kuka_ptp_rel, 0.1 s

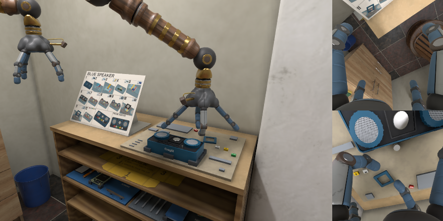R joints -22 100 121 97 82 59 94, 669 -425 69, -1 1 -100, 96 28 0, 53, tips 0 -36 166, 146 0 158, 0 36 166, -146 0 157. L joints 61 99 -91 116 -83 85 -35, 610 296 261, 0 0 -100, 0 -100 0, 195, tips 0 110 179, 110 0 179, 0 -110 179, -110 0 179. Torso joints 411. Camera -52 -509 373, 91 29 -29, 30 -95 1

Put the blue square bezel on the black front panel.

R: PTP_REL {A1 1.82, A2 -1.54, A3 -0.39, A4 -3.84, A5 -0.63, A6 0.80, A7 5.76}
R: GRIP(53.0)
